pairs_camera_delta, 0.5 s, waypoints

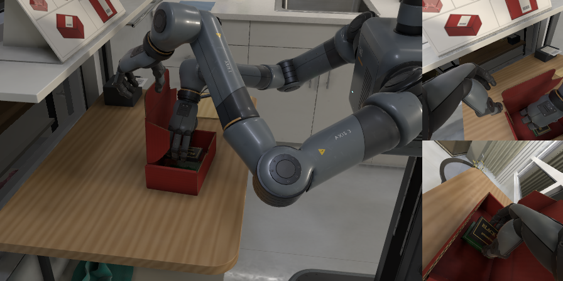R -76 28 1217, -12 84 52, -24 49 -84, 51, tips 17 11 124, 26 79 124, 6 79 125, -15 77 121. L -152 -126 1010, 7 64 76, 97 12 -20, 43, tips 17 -17 123, 26 -77 125, 6 -77 124, -15 -77 121. Base. Camera 1487, 1 -86 -51

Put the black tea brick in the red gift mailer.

R: position x=+0 y=+24 z=+13 rotation rx=-0.1 ry=-0.2 rz=+0.2 grip=+2 thumb thumb_x=+0 thumb_y=-1 thumb_z=+0 index index_x=+0 index_y=+1 index_z=+0 middle middle_x=+0 middle_y=+1 middle_z=+0 ring ring_x=+0 ring_y=+1 ring_z=+0 | L: position x=+0 y=+0 z=+0 grip=+1 thumb thumb_x=+0 thumb_y=+0 thumb_z=+0 index index_x=+0 index_y=+0 index_z=+0 ring ring_x=+0 ring_y=-1 ring_z=+0
